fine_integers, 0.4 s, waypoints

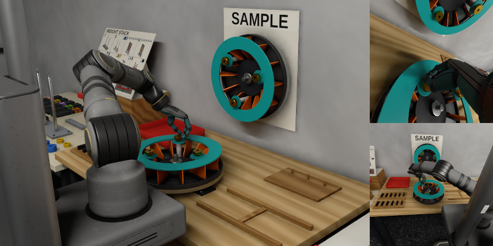R 487 324 913, 0 0 -100, 74 -68 0, 0, tips 27 42 97, 19 51 104, 3 54 105. Base. Camera -383 -813 1430, 59 74 -31, 78 -63 -4
48748,32404,91306,28743,12611,15,0,2705,4186,9698,1930,5149,10421,304,5430,10469,0,0,0

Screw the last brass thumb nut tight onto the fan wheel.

48227,32342,91321,28761,12602,-84,4217,1496,1054,10510,1833,6800,10547,316,6754,10564,-17,-9,3
